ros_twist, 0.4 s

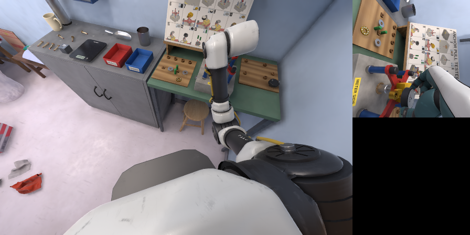R 485 -377 1032, 16 -62 -77, 97 24 0, 23, tips 15 20 124, 14 71 125, 6 45 62, -10 43 56, -22 41 51. Base. Camera 88 -24 1384, 44 -16 -89, -30 -95 2

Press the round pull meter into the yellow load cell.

twist: {linear: {x: 0.005, y: -0.003, z: -0.003}, angular: {x: 0.00, y: 0.00, z: 0.00}}
gripper: {position: 0.007}
thumb: {thumb_x: -0.006, thumb_y: -0.001, thumb_z: 0.000}
index: {index_x: 0.000, index_y: 0.000, index_z: -0.002}
middle: {middle_x: 0.000, middle_y: 0.000, middle_z: 0.000}
ring: {ring_x: 0.000, ring_y: 0.000, ring_z: 0.000}
little: {little_x: 0.000, little_y: 0.000, little_z: 0.000}
cmd_vel: {linear: {x: 0.000, y: 0.000}, angular: {z: 0.000}}
